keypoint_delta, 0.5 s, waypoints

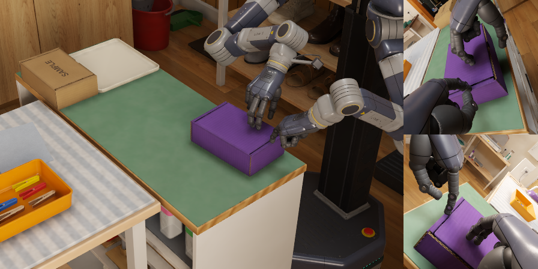R 182 1036 1474, -9 99 -12, -59 -14 -79, 60, tips 15 10 125, 24 84 125, 6 85 125, -10 40 66, -21 39 59. L 250 1039 1344, 0 100 0, 89 0 -45, 0, tips 33 -78 94, 29 -111 121, 5 -41 63, -10 -38 59, -22 -37 55. Base. Camera 1954, 1 59 80, 100 -1 0

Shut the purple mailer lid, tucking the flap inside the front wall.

R501502501498499497503501504t500501500i500500500m500497500r499500500l500500500 L497502502508499495508501495t500500500i499510503m500500500r500500500l500500500 B500500500
